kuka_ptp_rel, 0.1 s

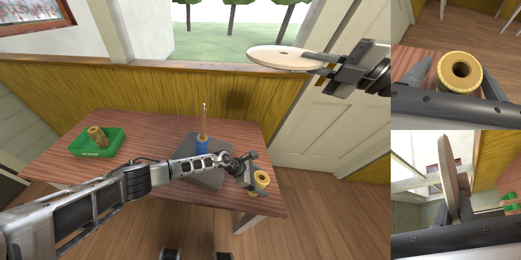R joints 68 84 -63 111 -14 20 14, 511 -260 492, 70 72 0, 0 0 -100, 14. L joints 45 -6 -81 58 -79 35 -68, 364 -250 90, -13 -86 -50, -99 15 1, 85. Torso joints 424. Base. Head 3 44. Camera 122 5 601, 71 4 -70, 6 -100 0

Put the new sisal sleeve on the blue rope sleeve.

R: GRIP(0.0)
L: PTP_REL {A1 -0.03, A2 0.03, A3 0.05, A4 -0.01, A5 0.07, A6 0.06, A7 -0.11}
L: GRIP(52.3)
